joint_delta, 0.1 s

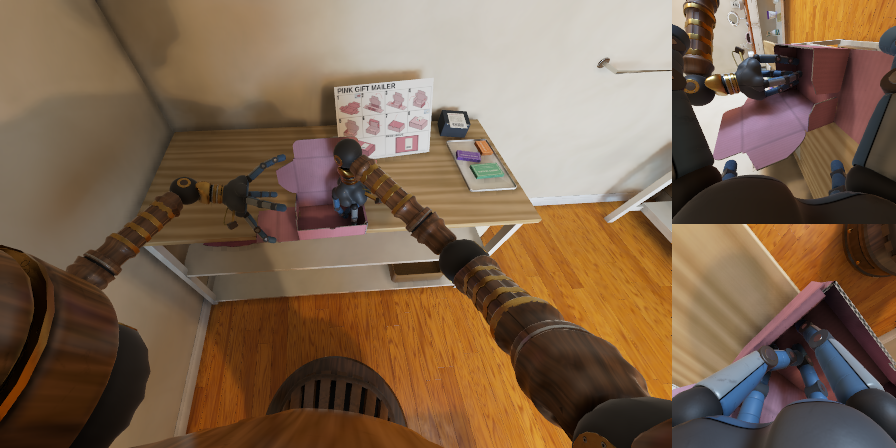R joints 7 46 -59 78 33 -107 -54, 704 28 832, 3 -12 -99, -24 96 -12, 0, tips 0 25 159, 32 6 190, -1 31 186, -32 5 190. L joints 84 54 -99 94 126 -60 -44, 637 269 939, 26 -92 -31, -69 5 -72, 195, tips 0 137 159, 138 0 162, 0 -138 162, -138 0 162. Torso joints 374. Base. Head 8 55. Camera 107 14 1608, 57 8 -82, 14 -99 0

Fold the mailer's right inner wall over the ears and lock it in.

R502496497498497506498500t500501500i500498500m500504503r500498500 L492492499503490511504500i501500500m500500499r500500500 B500500500 E501500
